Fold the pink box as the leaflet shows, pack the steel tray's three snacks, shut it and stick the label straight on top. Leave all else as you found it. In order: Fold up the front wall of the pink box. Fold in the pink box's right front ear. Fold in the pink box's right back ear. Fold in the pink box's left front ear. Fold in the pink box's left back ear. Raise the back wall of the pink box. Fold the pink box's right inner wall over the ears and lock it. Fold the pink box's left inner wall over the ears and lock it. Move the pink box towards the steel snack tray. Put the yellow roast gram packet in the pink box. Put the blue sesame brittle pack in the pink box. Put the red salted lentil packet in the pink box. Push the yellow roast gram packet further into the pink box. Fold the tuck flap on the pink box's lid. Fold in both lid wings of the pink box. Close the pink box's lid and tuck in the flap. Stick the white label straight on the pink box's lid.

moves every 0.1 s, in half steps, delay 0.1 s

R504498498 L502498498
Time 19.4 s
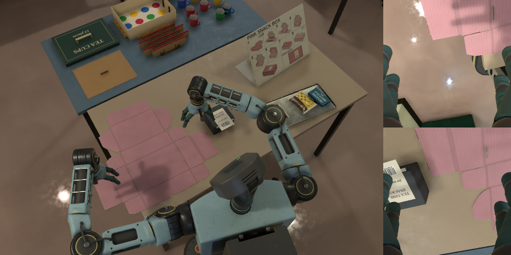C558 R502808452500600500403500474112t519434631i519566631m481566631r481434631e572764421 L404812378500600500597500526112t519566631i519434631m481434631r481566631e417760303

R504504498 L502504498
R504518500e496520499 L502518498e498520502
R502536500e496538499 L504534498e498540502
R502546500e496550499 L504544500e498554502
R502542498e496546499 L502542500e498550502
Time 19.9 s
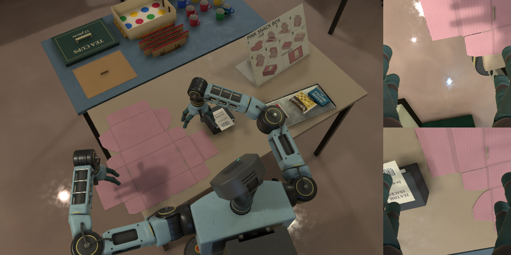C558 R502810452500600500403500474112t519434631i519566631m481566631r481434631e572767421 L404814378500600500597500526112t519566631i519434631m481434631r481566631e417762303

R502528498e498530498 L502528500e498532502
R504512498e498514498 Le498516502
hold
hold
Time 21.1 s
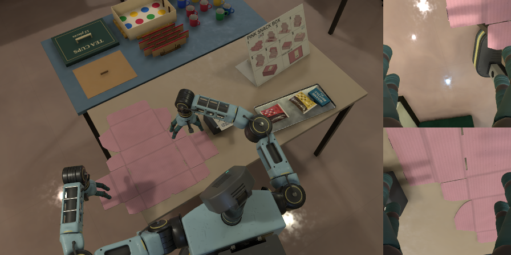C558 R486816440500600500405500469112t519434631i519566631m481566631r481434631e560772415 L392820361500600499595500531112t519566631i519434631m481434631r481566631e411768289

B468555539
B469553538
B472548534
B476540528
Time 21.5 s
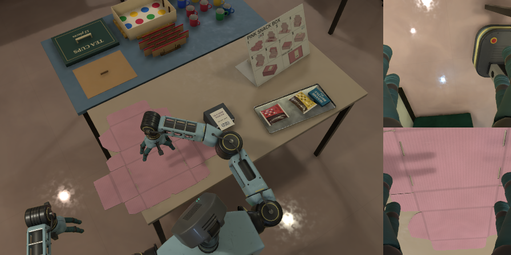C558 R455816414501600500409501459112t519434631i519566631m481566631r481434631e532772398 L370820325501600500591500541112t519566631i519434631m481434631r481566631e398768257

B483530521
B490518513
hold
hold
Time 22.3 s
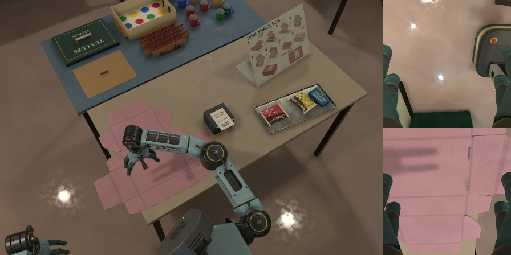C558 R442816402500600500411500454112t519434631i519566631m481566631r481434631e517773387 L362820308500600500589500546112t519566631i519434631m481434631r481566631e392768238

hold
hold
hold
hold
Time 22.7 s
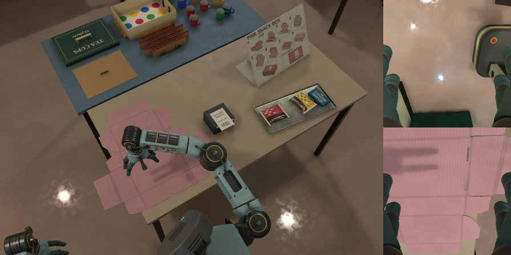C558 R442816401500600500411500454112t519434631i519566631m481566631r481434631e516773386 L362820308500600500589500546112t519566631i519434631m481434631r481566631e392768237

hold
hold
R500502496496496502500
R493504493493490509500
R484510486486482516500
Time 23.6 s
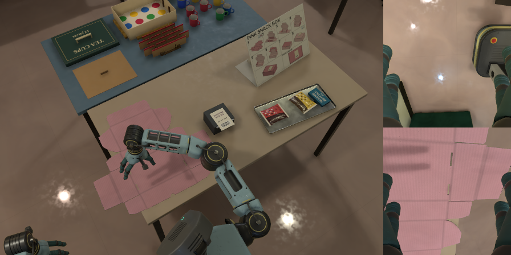C558 R437818398489599488419484443112t519434631i519566631m481566631r481434631e518775388 L362820308500600500589500546112t519566631i519434631m481434631r481566631e392768237

R437494465466456569500e518544516
R432480472468460583500e525546519
R429464482471466594500e528556519 Le498502502
R428448501475476608500e532560518
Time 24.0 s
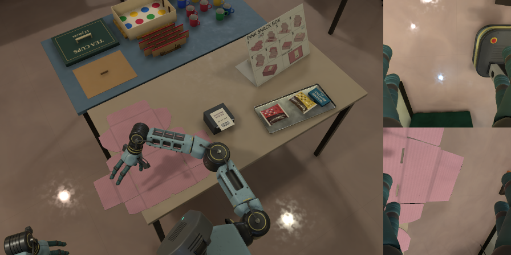C558 R426818391461585464448448433112t519434631i519566631m481566631r481434631e520781390 L362820308500600500589500546112t519566631i519434631m481434631r481566631e392768237

R431436527482492617500e536576514
R437424558489514622500e540582511
R451424591493540622500e543594507
R470438620494568612500e546608498
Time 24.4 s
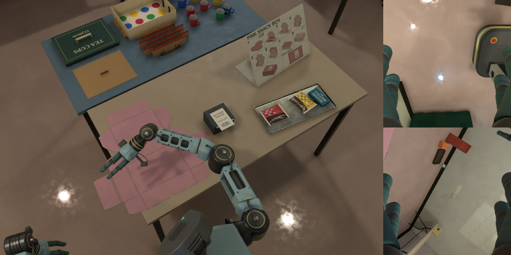C558 R412807393424542451497422438112t519434631i519566631m481566631r481434631e526792393 L362820308500600500589500546112t519566631i519434631m481434631r481566631e392768237

R493466638485590592500e544622484
R515506641472602566500e540634467
R542552632454606538500e536642449
R569600620439606512500e534644433
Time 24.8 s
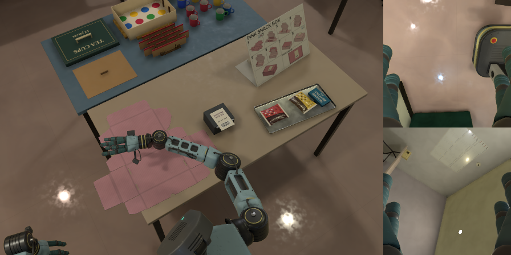C558 R408798415401488490516422439112t519434631i519566631m481566631r481434631e533810392 L362820308500600500589500546112t519566631i519434631m481434631r481566631e392768237

R598644607434602486500e536636419
R616686589438592455500e530614418
R612704561458568419500e514578434
R585686532481534392500e494536465
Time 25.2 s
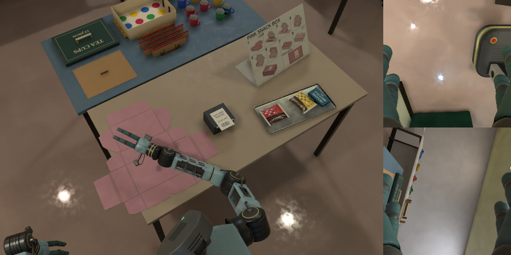C558 R422819436413497550485406468112t519434631i519566631m481566631r481434631e540832381 L362820308500600500589500546112t519566631i519434631m481434631r481566631e392768237

R551646508503496379500e474496499
R526602497517464377500e461464525
R515562492524440382500e454442538
R515534492525426390500e453430544
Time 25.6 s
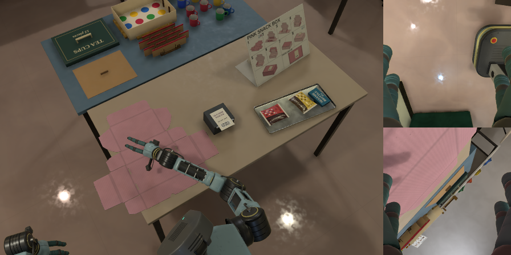C558 R433848440434549557429435474112t519434631i519566631m481566631r481434631e538835378 L362820308500600500589500546112t519566631i519434631m481434631r481566631e392768237

R519514492524418398500e455424542
R525496493521412407500e456420540
R531482492516408415500
R539474489511406424500
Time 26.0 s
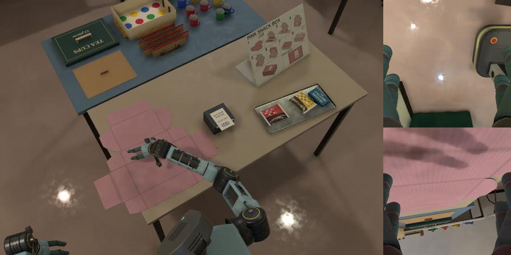C558 R436853439452578540426489433112t518434631i519566631m481566631r481434631e531823385 L362820308500600500589500546112t519566631i519434631m481434631r481566631e392768237

R543468489504408433500
R547466490501412439500
R552466496496418448500e473428513
R554472499492424455500e479434509
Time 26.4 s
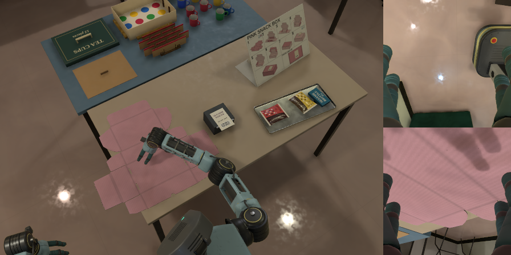C558 R443849437471593523473515405112t519434631i519566631m481566631r481434631e526811389 L362820308500600500589500546112t519566631i519434631m481434631r481566631e392768237

R557476503491430463500e485442510
R557482507490438469500e487454506
R556486509489448473500e490460501
R554488510489456477500
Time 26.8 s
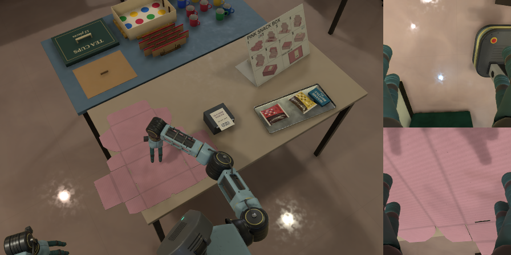C558 R452845437487599510518512402112t519434631i519566631m481566631r481434631e524801391 L362820308500600500589500546112t519566631i519434631m481434631r481566631e392768237

R547490508490464483500
R539490509492470487500
R531494506495478491500
R523494505495484495500
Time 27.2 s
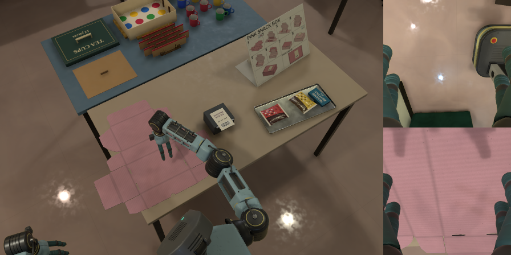C558 R460843438497600502541503409112t519434631i519566631m481566631r481434631e523797391 L362820308500600500589500546112t519566631i519434631m481434631r481566631e392768237

R514498500498492496500
R508498499
hold
hold
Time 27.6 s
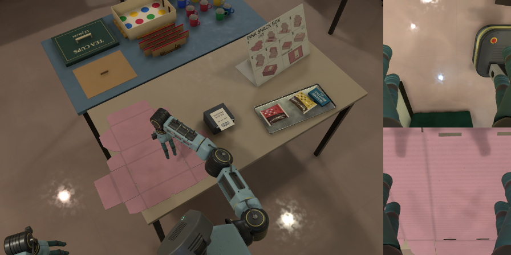C558 R463843439500600500548500412112t519434631i519566631m481566631r481434631e523796391 L362820308500600500589500546112t519566631i519434631m481434631r481566631e392768237

hold
hold
hold
R506498497
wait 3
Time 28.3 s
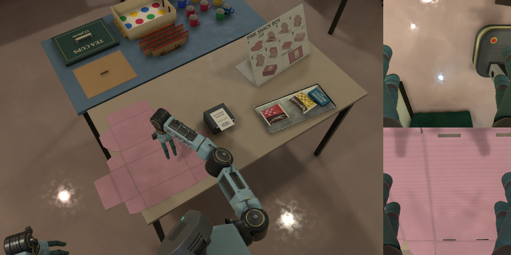C558 R463842439500600500548500412112t519434631i519566631m481566631r481434631e523796392 L362820308500600500589500546112t519566631i519434631m481434631r481566631e392768237

hold
L504502503502500500500
L512508519507502495500
L525518541519506490500
L541528570530510484500
L558534598543512477500
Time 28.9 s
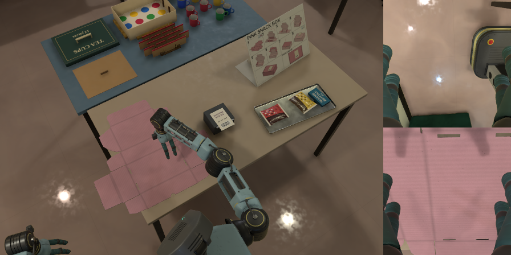C558 R463842439500600500548500412112t519434631i519566631m481566631r481434631e523796392 L363821311503600504589496545112t519566631i519434631m481434631r481566631e391769238

L576534624555512469500
L595528648566510462500
L613514664573504453500
L626494676580498446500
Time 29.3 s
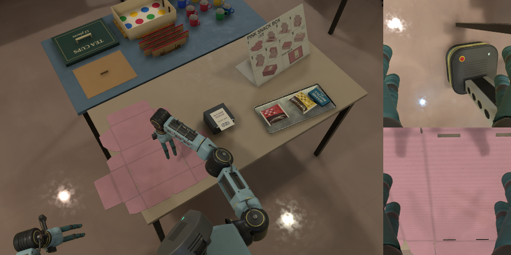C558 R463842439500600500548500412112t519434631i519566631m481566631r481434631e523796392 L375827330520593530589470534112t519566631i519434631m481434631r481566631e387776241

L633472679583488437500
L630452675584478431500
L619438667578468426500
L601434653569456421500e480574567
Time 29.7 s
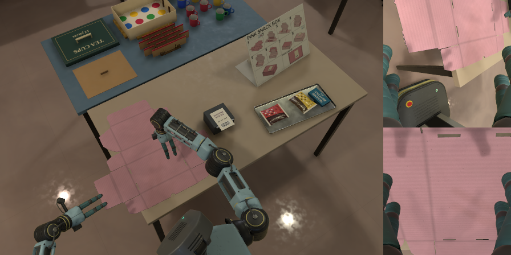C558 R463842439500600500548500412112t519434631i519566631m481566631r481434631e523796392 L397824361544560567571431514112t519566631i519434631m481434631r481566631e383787248

L581444637555446419500e485574576
L563466619536436419500
L552500598515432422500
L544524579495430424500e505572592
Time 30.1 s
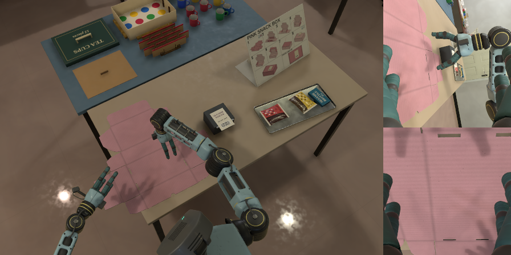C558 R463842439500600500548500412112t519434631i519566631m481566631r481434631e523796392 L412814386538512592530405500112t519566631i519434631m481434631r481566631e380799260

L535532558477430424500e509558594
L532542534459432426500
L539556507444440434500
L556572477431450446500
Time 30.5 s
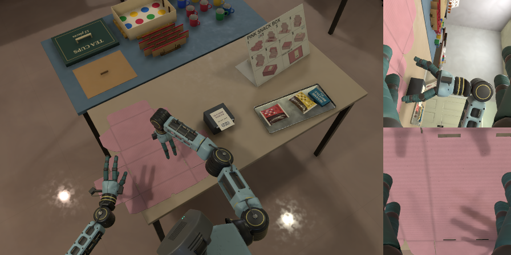C558 R463843439500600500548500412112t519434631i519566631m481566631r481434631e523796392 L417818398503511599483402511112t519566631i519434631m481434631r481566631e381809275

L572584449421462461500
L585582423416474474500
L587576403414484486500
L579562392419494498500
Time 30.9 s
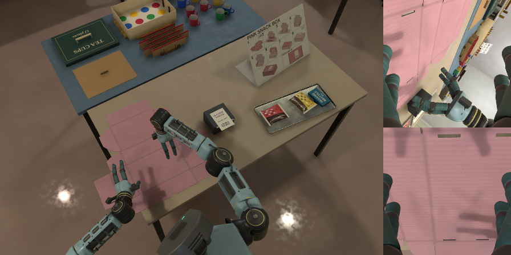C558 R463843439500600500548500412112t519434631i519566631m481566631r481434631e523796392 L426832392487552585452422540112t519566631i519434631m481434631r481566631e383812289

L565546389424502505500
L552530395435506510500
L537518407445508513500
L525510424457508513500
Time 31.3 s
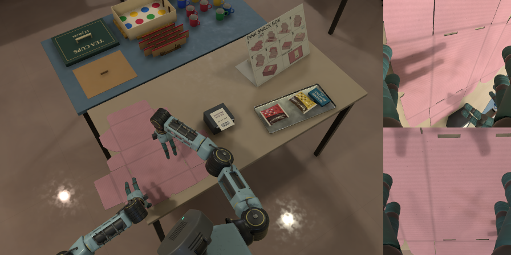C558 R463843439500600500548500412112t519434631i519566631m481566631r481434631e523796392 L438842373486582555452446569112t519566631i519434631m481434631r481566631e386812299

L516504446469506510500
L508502467481504506500
hold
hold
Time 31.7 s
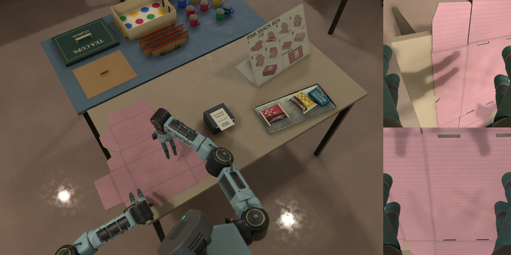C558 R463843439500600500548500412112t519434631i519566631m481566631r481434631e523796392 L441843363482591538458458580112t519566631i519434631m481434631r481566631e388811303

hold
L502498500
hold
R502516498 L515506492t500490500i500510500m500510500r500490500e503496510
R503556496 L547526472t500488500i500512500m500512500r500488500e511494525
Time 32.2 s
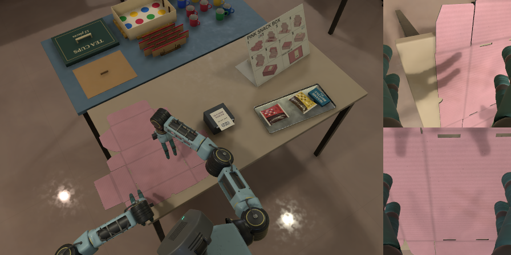C558 R463843439500600500548500412112t519434631i519566631m481566631r481434631e523796392 L441843362482591536458459581112t519566631i519434631m481434631r481566631e388811304

R503590496 L581544454t500489500i500511500m500511500r500488500e524492547
R504598498 L604556441498500500500t500489500i500511500m500511500r500489500e539488570
R504584498 L594552444t500489500i500511500m500511500r500489500e545484571
R501560496 L562536460t500489500i500511500m500511500r500489500e532488548
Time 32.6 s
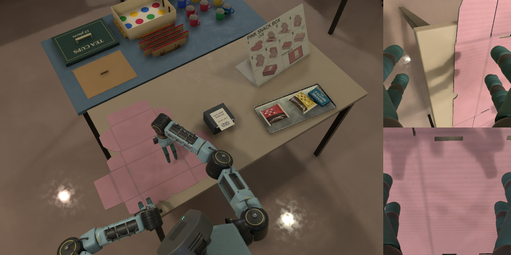C558 R464854439501600500548500412112t519434631i519566631m481566631r481434631e523801391 L452849356481591537458459581090t519553631i519446631m481446631r481553631e392810310

R501538496 Lt500489500i500511500m500511500r500489500
R502518498 Lt500489500i500511500m500511500r500489500
R502510498 Lt500489500i500511500m500511500r500489500
Lt500488500i500511500m500511500r500489500
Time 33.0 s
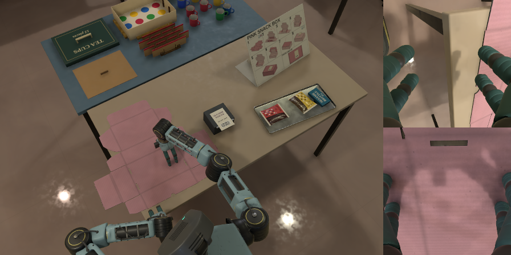C558 R464862439500600500548500412112t519434631i519566631m481566631r481434631e523804390 L460854351481591536458459581063t519539631i519459632m481459632r481541632e396808317

L500500502500498500500t500495500i500511500m500511500r500490500
Lt500495500i500505500m500505500r500495500
Li500502499m500502499r500498499
R501508496 Li500502499m500502499r500497499
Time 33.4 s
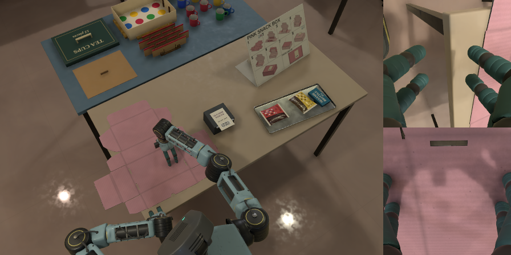C558 R464862439500600500548500412112t519434631i519566631m481566631r481434631e522804390 L460854351481591536458459581043t519529632i519470632m481470632r481530632e396808317

R501508476
R502508449 Li500502500m500502500r500498500
R505508427e560530515
R506508417
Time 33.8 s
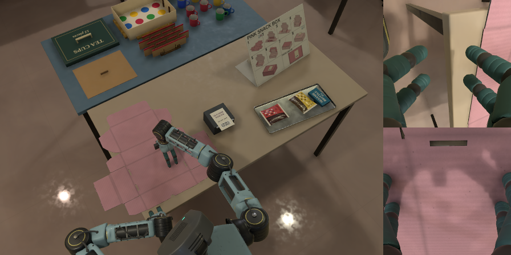C558 R463862436500600500548500412112t519433631i519566631m481566631r481433631e525806390 L460854351481591536457460581039t519527632i519472631m481472631r481527631e396808317

R505508413500502500500t500501500r500501500
R505510413t500501501r500502501
R503508413
R506508415498502500500m500499501
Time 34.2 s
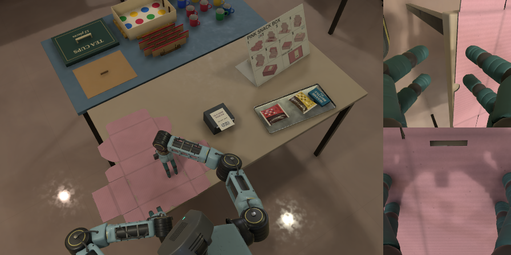C558 R464862422500600501547501412112t519434631i519566631m481567631r481434631e534810392 L460854351481591536457460581038t519527632i519473631m481473631r481527631e396808317

R504508435i500499501
Rt500501500
hold
Rm500499500
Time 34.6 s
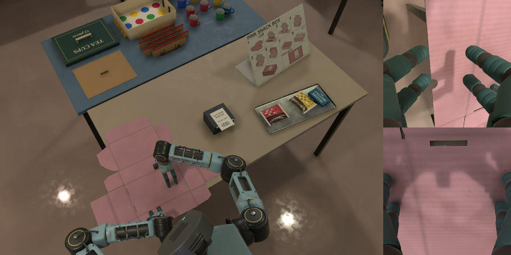C558 R464862411500600500546500411112t519434631i519566631m481566631r481434631e538813392 L460854351481591536457459581038t519527632i519473631m481473631r481527631e396808317

Ri500499500
Rt500502500
L504510498504500501500
L513536492513500506500
L519556492520500512500
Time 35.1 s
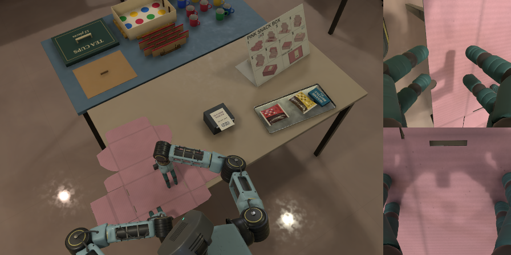C558 R464862411500600500546500411112t519434630i519566631m481566631r481433631e538813392 L460855351480591537458458580038t519527632i519473631m481473631r481527631e396809317

L514560500524500513500
L501542512522502511500
Rt499502501 L489516526517502508500
L484490530
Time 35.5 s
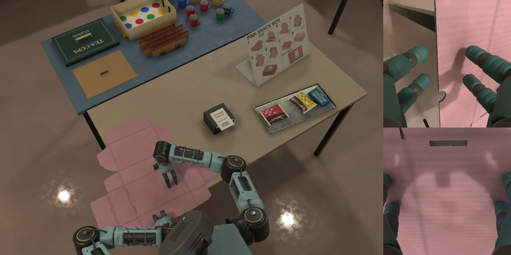C558 R464862411500600500546500411112t519434630i519566631m481566631r481433631e538813392 L461863352474584548461446574038t519527632i519473631m481473631r481527631e400813319

Rt499502502r500503501 L484466532500500500500
L484450530489500495500
L482442532481498490500
Rt500503501 L481440539472498485500i500504500m500503500
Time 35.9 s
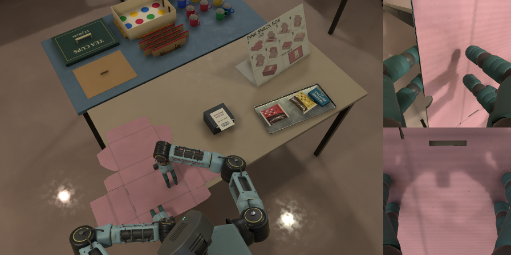C558 R464862411500600500546500411112t518433631i519565631m481565631r481433631e538813392 L459858357475585547462447575042t519527632i519469631m481469631r481527631e398810319

L479446543466498482500m500506499
L479454545463500480500i500507499m500507499
Rt500504501i500501500r500504501 L479464545463500478500i500508499m500509499
Rm500502499 L478474547463500478500i500508499m500509499
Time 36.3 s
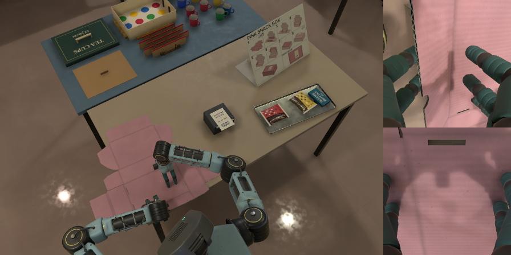C558 R464862411500600500545500411112t519433631i519565631m481564632r481433631e538813392 L455850363483594529457466584042t519527632i519469632m481469631r481527631e395804317

L476480549461500479500i500508499m500509499
Ri500501499 L479486543465500480500i500508499
Ri500502499m500502499 L485492528m500508499
Rm500503500r500504502
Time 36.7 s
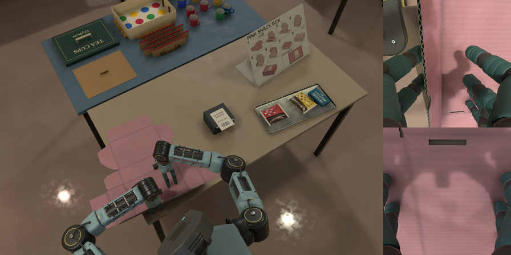C558 R464862411500600500545500411112t519434631i519565631m481565631r481434631e538813392 L452847370495600508454491588038t519527632i519473631m481472631r481527631e395802319

L499498504
hold
R503510496m500503499
Rt499503502 L500498500500498498500t500495500m500505499r500497500
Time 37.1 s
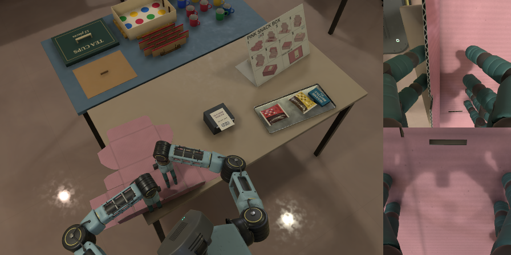C558 R464862411500600500545500411112t519434631i519566631m481565632r481434631e538813392 L451847371496600506454493589036t519527632i519474631m481474631r481527631e396802319

L498508498493498495500t500494499i500501499m500502499r500495500
Rm500503498 L496522497485500492500t500494500i500501500m500501500
Rt499503501r500503501 L493536495478500489500t500494500r500495500
L491542495476500489500t500495500i500500501m500501500r500495500
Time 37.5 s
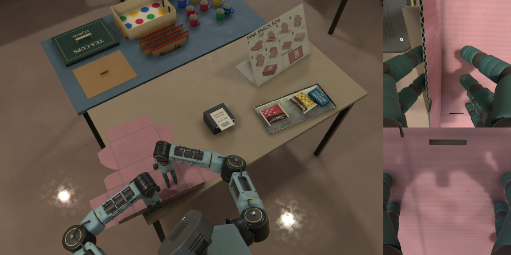C558 R464862411499600500545500411112t519434632i519566631m481565632r481434631e538813392 L451849371499600501454498589031t519521631i519474631m481473631r481523631e396803319

Ri500502500 L489542493476500487500t500494500i500501500m500501500r500495500
L489540493476500489500t500494499r500495500
L489536493480500488500t500495500r500495500
L493530495483500492500t500495500r500495500
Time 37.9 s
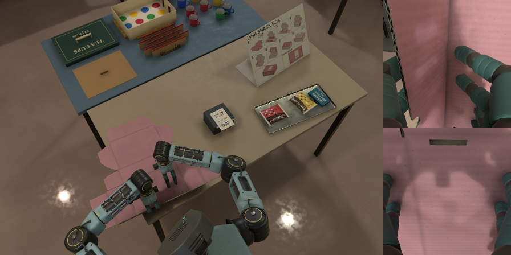C558 R464862411500600500545500411112t518434632i519566631m481566631r481434631e538813392 L450856369506599487454514588025t519514631i519473632m481472632r481517631e396807318

Rm500503499 L496518497489500493500t500496500r500495500
Rt500502500r500502501 L498512498t500495500m500501500r500495500
Lt500495500i500501500m500501500r500495500
Lt500495500i500501500r500495500
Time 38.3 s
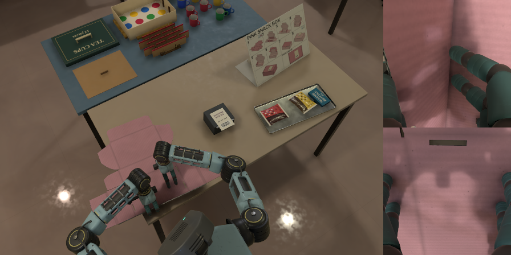C558 R464862411500600500545500411112t519434631i519566632m481567630r481434631e538813392 L449858368510598481455521587021t519509631i519472631m481470631r481512631e397808318

Ri500501499m500501500 Lt500496500i500501500m500501500r500495500
Li500501500m500501500r500495500
Rm500500499 Li500502500m500502500r500499500
Rm500499500 Lt500495498i500510498m500511498r500493497
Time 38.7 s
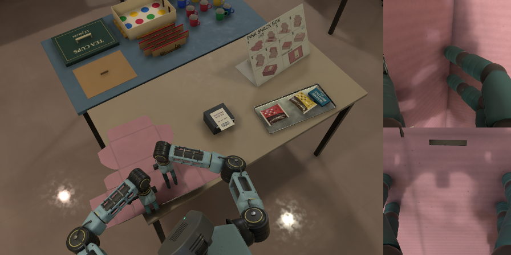C558 R464862411500600500545500411112t519434631i519566631m481568631r481434631e538813392 L449858368510598481455521587018t519504631i519470631m481468631r481507631e397808318

Li500511498m500511498
hold
Ri500502499r500504501 Lt500499499
Rt499503502m500499501 Li500505500m500505500r500499499
Lm500504500
